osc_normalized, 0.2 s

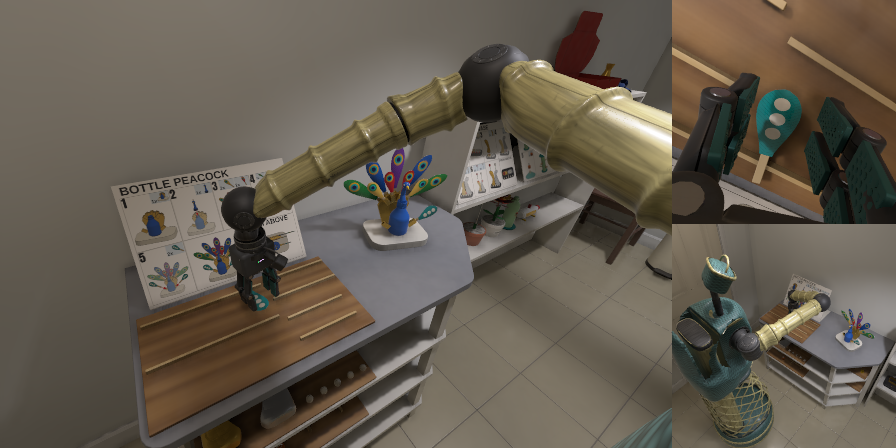R 740 59 841, 2 -4 -100, -32 95 -4, 49. Base. Camera 204 159 1376, 74 -40 -54, -45 -89 4

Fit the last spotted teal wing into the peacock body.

[-0.002, 0.010, -0.040, 0.008, 0.020, -0.024, 0.13, 0.000, 0.000, 0.000]
